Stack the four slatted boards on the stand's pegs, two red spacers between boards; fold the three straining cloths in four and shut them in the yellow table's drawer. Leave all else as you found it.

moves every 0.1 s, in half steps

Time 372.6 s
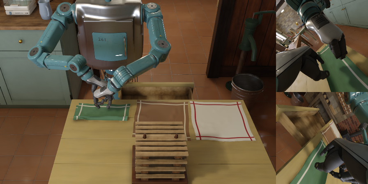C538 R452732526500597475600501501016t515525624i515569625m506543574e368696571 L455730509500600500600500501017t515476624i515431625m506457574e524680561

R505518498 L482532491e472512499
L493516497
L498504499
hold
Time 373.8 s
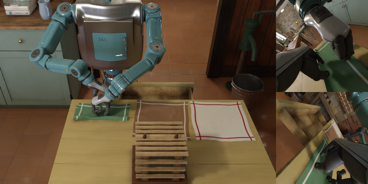C538 R453738526500597474600501501016t515525624i515569625m506543574e368699572 L453738507500600500600500501017t515476624i515431625m506457574e519683561

R500506500 L501506498
hold
L500502500
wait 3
R500502500 L500502500
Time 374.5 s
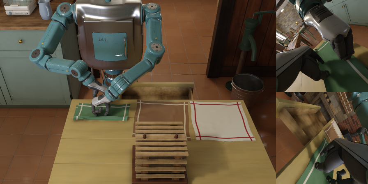C538 R453738526500597474600501501016t515525624i515569625m506543574e368699572 L453738507500600500600500501017t515476624i515431625m506457574e518683561

R500504500
R501506498 L500504500
R501504498 L500504500
R500504500 L500506500
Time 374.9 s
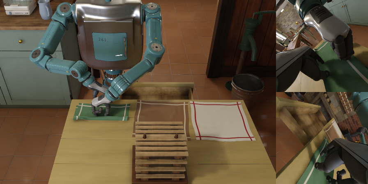C538 R453739525500597474600501501016t515525624i515569625m506543574e369700572 L453739507500600500600500501017t515476624i515431625m506457574e518684562

R498504499
L500502500
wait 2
R501502498t501505499i501494499m500500499 L500502500t500496500i500505500
R501504498t501512497i502488497m500500497 L500504500
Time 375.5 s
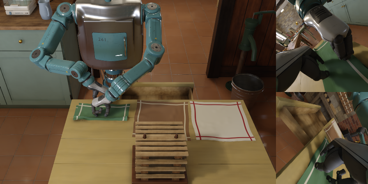C538 R453740525500597474600501501015t515526624i515569625m506543574e369700572 L453740507500600500600500501016t515475624i515431625m506457574e518684562

Rt501517495i502483495 Lt500496500
Rt501515496i502486496m500500497 Li500503499
R500502500m500500497 L502506501t500491498i501510497m500500498
R500504500t501507499i501494499m500500497 Lt501485496i502516495m500500497
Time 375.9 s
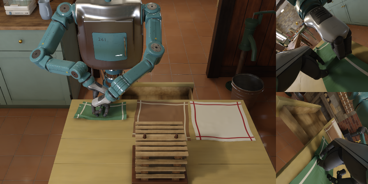C538 R453740525500597474600501501000t516539621i517555622m506543570e369700572 L453740507500600500600500501009t516470624i516437625m506457574e518684562

Rt501507498i501493498m500500497 Lt501484495i502516495m500500497
Ri500494498m500500497 Lm500500497
Rt501504499i500496499m500500497 Lt500495499i500504499m500500497
Rt501501501i500499501m500500497 L500502500t500499500i500500501m500500497
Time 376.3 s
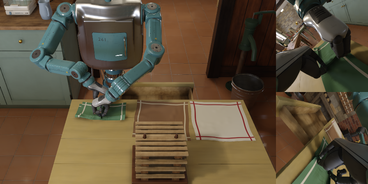C538 R453740525500597474600501501000t515539621i517556623m506543567e369700572 L453740507500600500600500501000t516462622i517447622m506457570e518684562

R500506500t501498501i500501501m500500497 L500504500t500501501i500499501m500500497
Rt500498501i499502501m500501498 Lt500502501i500498501m500500497
R498506499t500498501m500501501 Li499497501
Rt500497501i499503501m500500503 Lt500503502i499496502m500499499
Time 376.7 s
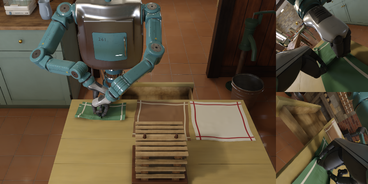C538 R453740525500597474600500501000t515538622i516556623m506544564e369700572 L453740507500600500600500501000t516462622i517446623m507457566e518684562

Rt501502500i500499500m500500504 Lt500499500i500501500m500500501
Rt501508498i501493498m500500502 L501506498t500493498i501507498m500500501
Rt502513496i502488496m500500499 Lt501489496i502511496m500500499
R498504499m500500497 Lt501491497i502508497m500499498
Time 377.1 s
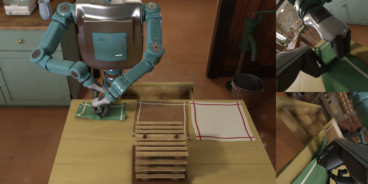C538 R453740525500597474600500501000t515539623i516555623m506544567e369700572 L453740507500600500600500501000t516462623i517447623m507456566e518684562

Rt502513495i502488495 L500504500t501488496i502511496m500499498
R501506498m500501498 Lm500499498
Rm500501498 Lt501487495i502512495
Li502513495m500500498
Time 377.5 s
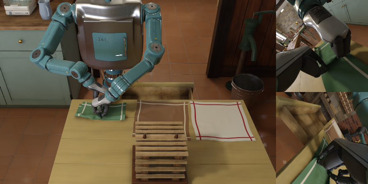C538 R453740525500597474600501501000t515539623i516555623m507545564e369700572 L453740507500600500600500501000t516462623i518447624m507455564e518684562

R498504499
hold
Lt501486495
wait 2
R500498500 L503500499
R500492500 L503492499
